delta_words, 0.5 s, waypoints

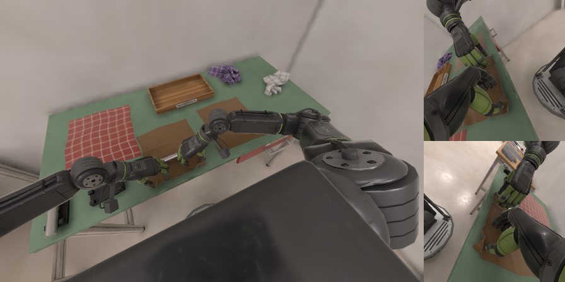R -75 542 239, -2 100 -1, -94 -2 -34, 43, tips 15 18 125, 21 76 125, 4 76 125, -13 77 122, -28 79 109. L -209 541 165, 3 100 1, -86 3 -51, 44, tips 15 -18 124, 21 -76 125, 4 -76 125, -12 -77 122, -28 -79 109. Base. Head -25 58. Camera 1428, 0 85 53, 100 0 0

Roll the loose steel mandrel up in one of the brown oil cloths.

R left 1 down 21 open 1t500500500i500500500m500500500r500500500l500501500 L left 1 down 20 close 1t500500500i500500500m500501500r500500500l500500500 B500500500 E501500
